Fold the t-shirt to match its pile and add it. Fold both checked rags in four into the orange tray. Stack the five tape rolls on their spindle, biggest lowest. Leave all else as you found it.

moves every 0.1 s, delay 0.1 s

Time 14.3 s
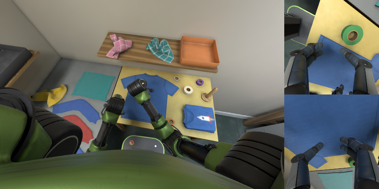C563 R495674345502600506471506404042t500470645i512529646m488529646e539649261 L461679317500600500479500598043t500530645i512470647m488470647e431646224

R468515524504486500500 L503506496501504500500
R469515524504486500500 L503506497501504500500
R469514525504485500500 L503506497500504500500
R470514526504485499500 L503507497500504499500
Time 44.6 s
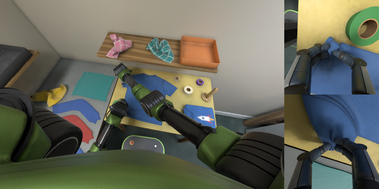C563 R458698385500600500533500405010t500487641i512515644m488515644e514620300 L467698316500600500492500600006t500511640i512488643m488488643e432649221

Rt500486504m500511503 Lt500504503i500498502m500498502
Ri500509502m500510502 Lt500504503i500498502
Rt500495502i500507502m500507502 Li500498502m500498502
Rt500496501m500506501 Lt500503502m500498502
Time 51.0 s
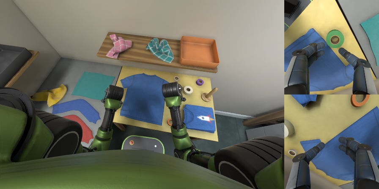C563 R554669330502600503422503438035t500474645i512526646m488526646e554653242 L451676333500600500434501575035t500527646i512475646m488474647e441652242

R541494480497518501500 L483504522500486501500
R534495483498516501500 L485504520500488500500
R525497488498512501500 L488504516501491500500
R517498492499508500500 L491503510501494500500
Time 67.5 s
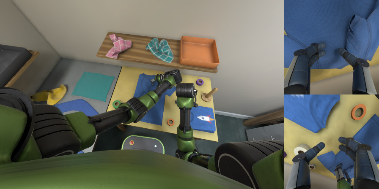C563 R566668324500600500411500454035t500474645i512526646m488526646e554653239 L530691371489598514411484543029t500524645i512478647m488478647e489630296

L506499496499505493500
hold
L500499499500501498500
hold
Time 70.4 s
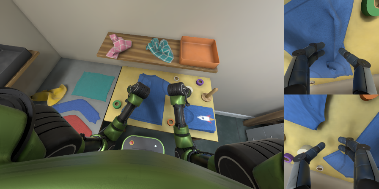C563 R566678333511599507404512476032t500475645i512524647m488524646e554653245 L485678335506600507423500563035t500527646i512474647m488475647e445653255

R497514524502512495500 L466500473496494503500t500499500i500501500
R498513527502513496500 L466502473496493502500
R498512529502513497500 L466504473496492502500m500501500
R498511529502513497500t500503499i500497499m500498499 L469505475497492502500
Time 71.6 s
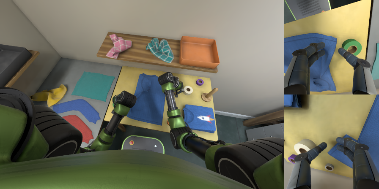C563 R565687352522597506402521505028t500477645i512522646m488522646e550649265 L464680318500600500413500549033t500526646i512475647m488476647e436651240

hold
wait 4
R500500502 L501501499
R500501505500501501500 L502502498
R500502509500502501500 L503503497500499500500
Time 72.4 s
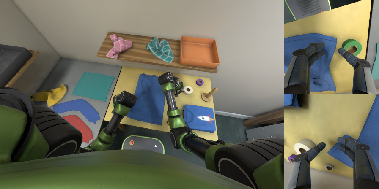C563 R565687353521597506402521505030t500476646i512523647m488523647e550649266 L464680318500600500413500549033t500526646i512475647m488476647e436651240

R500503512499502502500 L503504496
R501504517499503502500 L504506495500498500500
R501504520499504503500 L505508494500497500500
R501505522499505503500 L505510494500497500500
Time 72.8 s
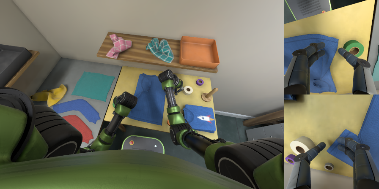C563 R565688358519598504402519508030t500476646i512523647m488523647e550647272 L465682317500600500412500548033t500526646i512475647m488476647e435651240

R500505523499505504500 L505511494500496500500
R500506521499505505500 L504513495
R501506519499504507500 L503514497500496500500
R501505516499503508500 L501514498
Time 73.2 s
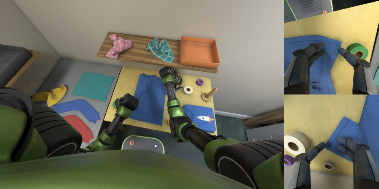C563 R565691366513599501402513513030t500476646i512523647m488523647e550643280 L467687316500600500410500544033t500526646i512475647m488476647e434651239

R502504513499502510500 L501514499500497500500
R501503510499502510500 L500512499
R501503506500501509500 L500511499500498500500
R500502503500501507500 L500508499
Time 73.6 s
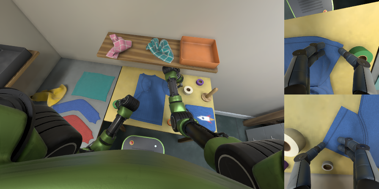C563 R565692369504600500401504515030t500476646i512523647m488523647e551641285 L467691316500600500409500542033t500526646i512475647m488476647e434651239

R501501501 L500506499
R501500500500500503500 L500503499500499500500
hold
hold
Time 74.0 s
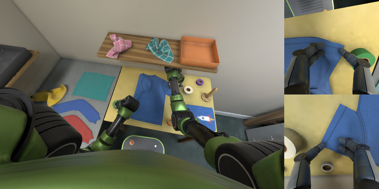C563 R565693369500600500401500515030t500476646i512523647m488523647e552641286 L467692316500600500409500541033t500526646i512475647m488476647e434651239

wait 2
R500500499 L500500499
R500501499 L500501499
R500503499
R500503499
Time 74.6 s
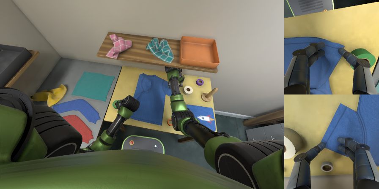C563 R565693369500600500401499515030t500476646i512523647m488523647e552641285 L467693316500600500409500541033t500526646i512475647m488476647e434651239

R500503499 L500501499
R500503499
hold
Rt500501500 Lm500501500
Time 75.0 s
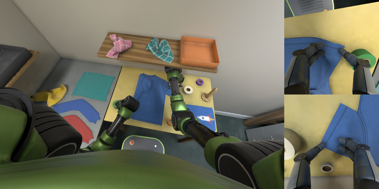C563 R565694369500600500401500515030t500476646i512523646m488523646e552641286 L467693316500600500409500541033t500526646i512475647m488476647e434651239

R499502499t500505498i500497499m500497499 L501501499t500495499i500504499m500505499
Rt500510497i500493498m500493498 Lt500489497i500508498m500509498
R498501499t500516494i500488496m500488496 L502501499t500482494i500514496m500514496
R498501499t500520492i500484495m500484495 Lt500479492i500517495m500517494
R498501499t500517493i500486496m500486496 L502500498i500514496m500514495
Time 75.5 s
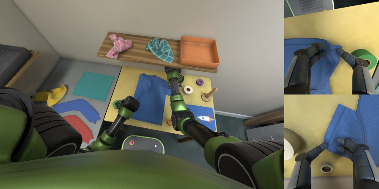C563 R565694369500600500401500515005t500490640i512513643m488513643e552641286 L467693316500600500409500541005t500510641i512487643m488488644e434651239

R498501499i500489497m500489497 L502500498t500492498m500509498
R498501499t500504500i500494499m500494499 L503501498t500498501i500504500m500504500
R498501500t500502501i500496500m500496500 Lt500498501i500503500m500503500
R498501500t500502501m500497500 L502501498m500503500
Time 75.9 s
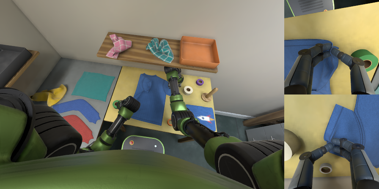C563 R564694369500600500401500515000t500496639i512508643m488508643e552641286 L468694315500600500409500541000t500507641i512490644m488492644e434651239

R498501500m500496499 L502501498
R498502499m500496499 L502501498
R497502499t500504499i500495499m500495499 L502501498t500496499i500505499m500505499
Rt500506498i500494498m500494498 L502501499t500492496i500508497m500507497
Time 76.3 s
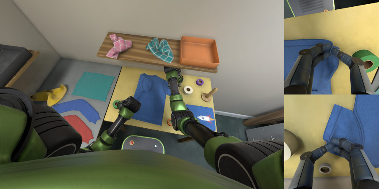C563 R564694370500600500401500515000t500495640i512507643m488507644e552641286 L469694315500600500409500541000t500508642i512491644m488493644e433651240

R497502499t500509496i500492497m500492497 L502501499t500488495i500510497m500510496
Rt500512495i500490496m500490496 L503501499t500486493i500512495m500511495
R498502499t500512494 L503501498t500486493m500512495
R498502499i500489496m500489496 Lt500486493
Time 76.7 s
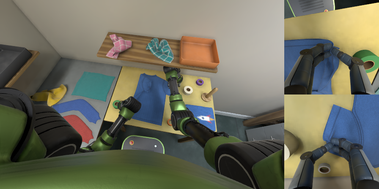C563 R563694370500600500401500515000t500495641i512506644m488506644e551641286 L469694315500600500409500541000t500507642i512493644m488494644e434651240

R498502499t500513493i500489495m500489495 L502501498i500511495
R498502499
Ri500489495
L501502499
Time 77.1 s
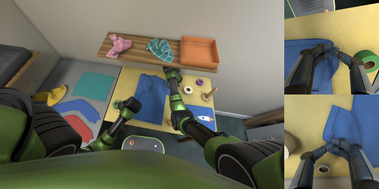C563 R563694370500600500401500515000t500495641i512506644m488506644e551641286 L470694315500600500409500541000t500507642i512493644m488494644e433651240

hold
Li500511495
Lt500485493
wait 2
L500499499501501500500
L500498499502501500500i500512495
L501495498504502500500m500512494
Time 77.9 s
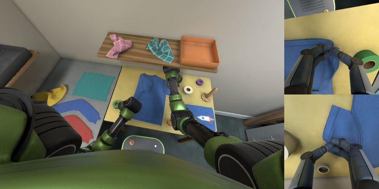C563 R563694370500600500401500515000t500495641i512506644m488506644e551641286 L470694315500600501409499541000t500507642i512493644m488494644e433651240

L501492497506503500500t500485492
L502490496508504500500m500513494
L503489495510505500500
L504490495511505500500
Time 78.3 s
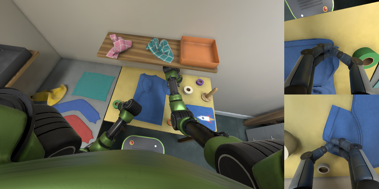C563 R562694370500600500401500515000t500495641i512506644m488506644e551641286 L470691314500600508410496544000t500507642i512493644m488494644e429650238

L504491495511505500500
L505493495511506501500
L505495494511506501500
L506496494511506502500
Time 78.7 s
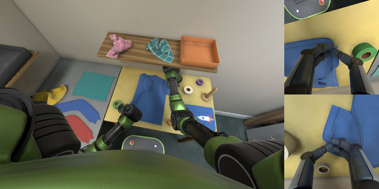C563 R563694370500600500401500515000t500495641i512506644m488506644e551641286 L472689313500598521413490549000t500507642i512493644m488494644e423648236

L507496494511505501500
L508497494511505501500
L508498493511505501500
L508499493511505502500
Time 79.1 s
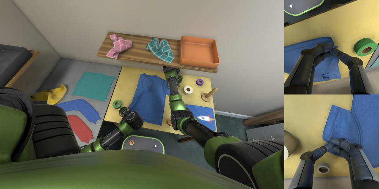C563 R563694370500600500401500515000t500495641i512506644m488506644e551641286 L474688311500595533417482552000t500507642i512493644m488494644e417647237

L508499493511506502500
L509500493510506503500
L509502493510506504500
L510504493510505505500
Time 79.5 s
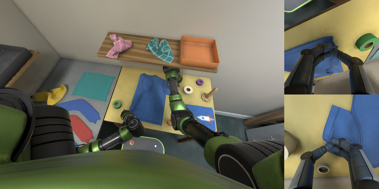C563 R563694370500600500401500515000t500495641i512506644m488506644e551641286 L477688309500590543421473555000t500506642i512493644m488494644e412646241

L509505494510505505500
L509506494509505504500
L508506495507505504500
L506505496505504503500
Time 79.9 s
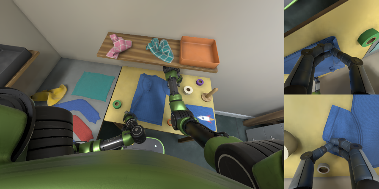C563 R563694370500600500401500515000t500495641i512506644m488506644e551641286 L480689308498585553425463556000t500506642i512493644m488494644e411646246

L505504497504503502500
hold
hold
hold
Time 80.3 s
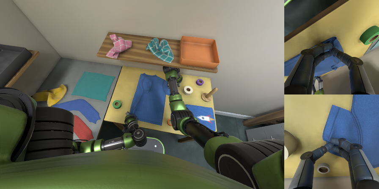C563 R563694370500600500401500515000t500495641i512506644m488506644e551641286 L481690307498583556427460556000t500506642i512493644m488494644e411646248

hold
hold
hold
L500498499
L500497499499499500500t500492496i500506497m500506497
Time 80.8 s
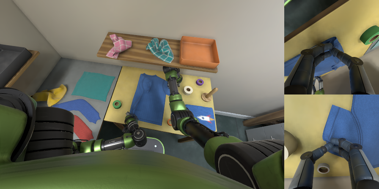C563 R563694370500600500401500515000t500495641i512506644m488506644e551641286 L481690307498583556428460556000t500506642i512493644m488494644e411646248

L501497499498499500500t500503501i500497501m500497501
L501497500t500510503i500491502m500490502
L502497500497500500500t500516503i500486502m500485502
L501497500497500499500t500511503i500490502m500490502
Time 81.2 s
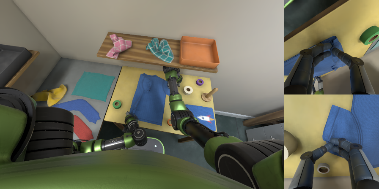C563 R563694370500600500401500515000t500495641i512506644m488506644e551641286 L481690307497584554427461557010t500514644i512487646m488487646e412646247

L501497499497499499500t500511501i500489501m500489501
L501498499497499499500t500504500i500495500m500496500
L501498499496499499500t500508500i500491500m500491500
L501498500496499498500t500506500i500494500
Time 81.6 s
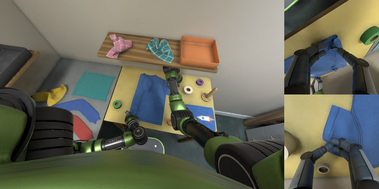C563 R563694370500600500401500515000t500495641i512506644m488506644e551641286 L481689307498586551426464557029t500524645i512477646m488477647e413647246

L501498500
hold
hold
hold
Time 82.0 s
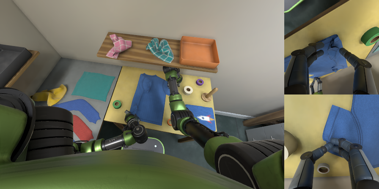C563 R563694370500600500401500515000t500495641i512506644m488506644e551641286 L482689307499588548425467558039t500529645i512473647m488472647e413647246

L500500499499500500500
L498499500498500499500
L497499501496499498500
L495499501494498496500
L494499502492498495500
L493499503490498494500
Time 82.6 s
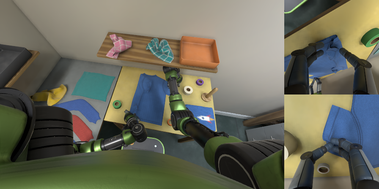C563 R563694370500600500401500515000t500495641i512506644m488506644e551641286 L481688308501590544424472558039t500529645i512472647m488472647e413646243

L494499503490497494500
L495499503489497494500
L497499503489497493500
L498499503489497493500
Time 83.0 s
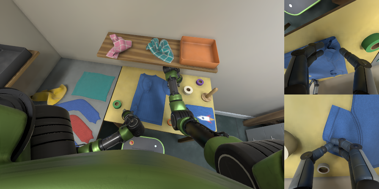C563 R563694370500600500401500515000t500495641i512506644m488506644e551641286 L479688308506594533421484559039t500529645i512472647m488472647e415646238

L499501503490498493500
L499502502490498493500
L499503502490498492500
L499504502490498492500
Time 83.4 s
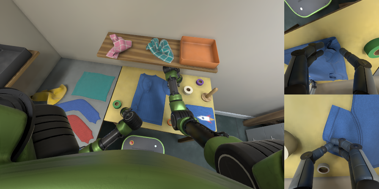C563 R563694370500600500401500515000t500495641i512506644m488506644e551641286 L478689309512597522418498558039t500529645i512472647m488472647e419647234

L500504502491498493500
L503503501492498494500
L507501499494499495500
L510500497
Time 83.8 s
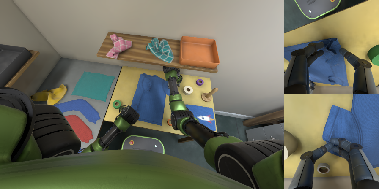C563 R563694370500600500401500515000t500495641i512506644m488506644e551641286 L479690310520597511417511555039t500529645i512472647m488472647e423647233

L512500496
L514500495
L514500496
L515499496
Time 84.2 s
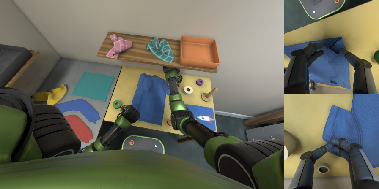C563 R562694370500600500401500515000t500495641i512506644m488506644e551641286 L483690308522597510418513555039t500529645i512472647m488472647e423648235

L514499496500500499500
L514500495
L514500495499501499500
L514500495
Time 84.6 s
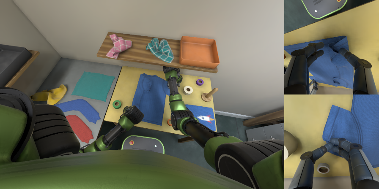C563 R562694370500600500401500515000t500495641i512506644m488506644e551641286 L487690307522597510418513555039t500529645i512472647m488472647e424649238

L514500495
L514501495500501500500
L514501495500502500500
L514501495
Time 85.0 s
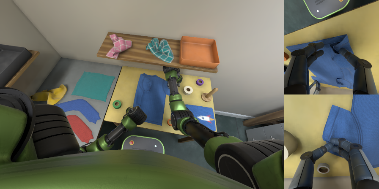C563 R562694370500600500401500515000t500495641i512506644m488506644e551641286 L492691306523597510418513556040t500529645i512472647m488472647e425650241

L514500494500502500500
L514500494500502500500
L514500494500502500500
L513500495500502500500
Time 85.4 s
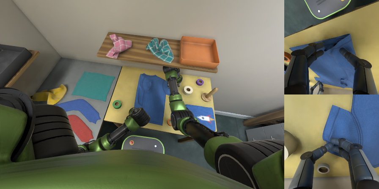C563 R562694370500600500401500515000t500495641i512506644m488506644e551641286 L496691304523597509419513558040t500529645i512472647m488472647e427650244

L512499495500502500500
L511499496500502500500
L509499496500502500500
L506499497500502500500
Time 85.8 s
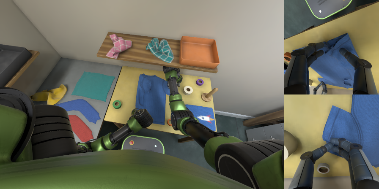C563 R562694370500600500401500515000t500495641i512506644m488506644e551641286 L500691303523597509421513560040t500529645i512472647m488472647e428651246

hold
L502499499
hold
hold
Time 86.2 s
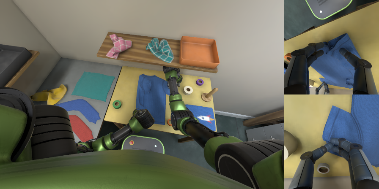C563 R562694370500600500401500515000t500495641i512506644m488506644e551641286 L501690302523597508422513561040t500529645i512472647m488472647e429651246

hold
L500499499499500499500
L499499500498500499500
L499499500496500498500
L498500501495500497500
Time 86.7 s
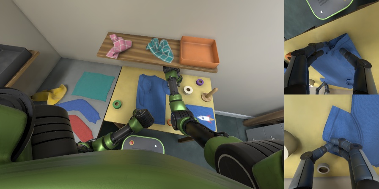C563 R562694370500600500401500515000t500495641i512506644m488506644e551641286 L501690302524597506422515560040t500529645i512472647m488472647e429651246

L498500501493499496500
L498500501492499495500
L498499501491500495500
L498499502491500495500
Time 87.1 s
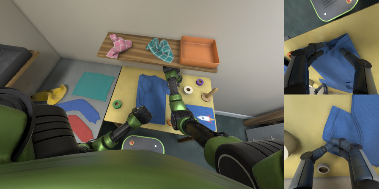C563 R562694370500600500401500515000t500495641i512506644m488506644e551641286 L501690303529596497423525558040t500529645i512472647m488472647e430651244

L498499502492500495500
L499499502493499496500
L499499501495499497500
L499500500496500498500
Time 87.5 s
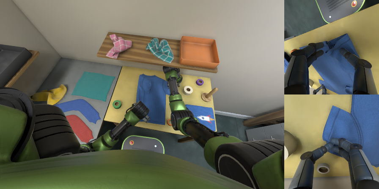C563 R562694370500600500401500515000t500495641i512506644m488506644e551641286 L500690303533594491423532556039t500529645i512472647m488472647e432651244

hold
hold
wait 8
L499501500
L496501500
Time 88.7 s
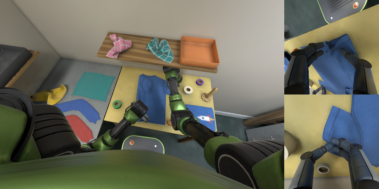C563 R562694370500600500401500515000t500496641i512506644m488506644e551641286 L500690303534593489424534555039t500529645i512472647m488472647e432651244

L493501501
L492501501
L492501502
L492502502
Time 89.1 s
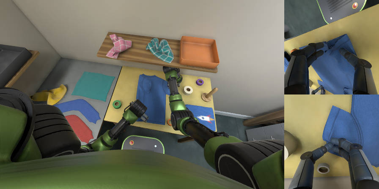C563 R562694370500600500401500515000t500495641i512506644m488506644e551641286 L498690304534593488424534555038t500528645i512472647m488472647e432651242

L492502502t500501501
L492502502t500502501
L491502502
L491503502t500504501
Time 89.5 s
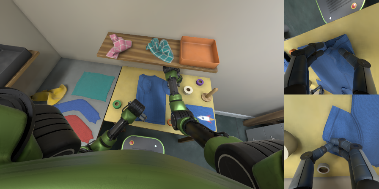C563 R562694370500600500401499515000t500496641i512506644m488506644e551641286 L495691305534593489424534555037t500526645i512472647m488472647e431651241

L491503501
L491503501t500506501
Rt500513494 L491503501
L491503502t500508501
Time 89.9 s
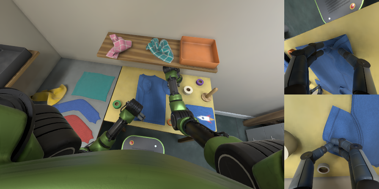C563 R562694370500600500401499515000t500496641i512506644m488506644e551641286 L493691306534593489424534555035t500525645i512472647m488472647e431650239

L491503502t500509502
Rm500489495 L491503502t500510502
Rt500513493 L490503502t500510502
L490504501t500511502
